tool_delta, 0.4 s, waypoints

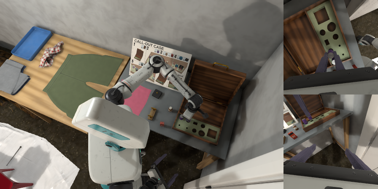R 73 1304 155, 58 56 59, 47 37 -81, 128. L 210 1221 436, 1 100 0, -63 0 -78, 25. Base. Camera 2114, -7 89 45, 100 8 0

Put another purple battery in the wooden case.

R500500500 L500502521499499500475 B500500500
